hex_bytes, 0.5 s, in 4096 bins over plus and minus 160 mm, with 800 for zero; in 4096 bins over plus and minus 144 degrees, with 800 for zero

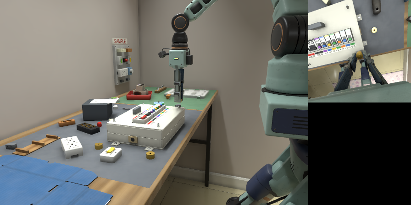R 97 196 910, -1 100 -1, 35 1 94, 24. Base. Camera 1093, 0 23 97, 100 2 0

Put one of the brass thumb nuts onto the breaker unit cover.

7F0817898800800800E94800800800
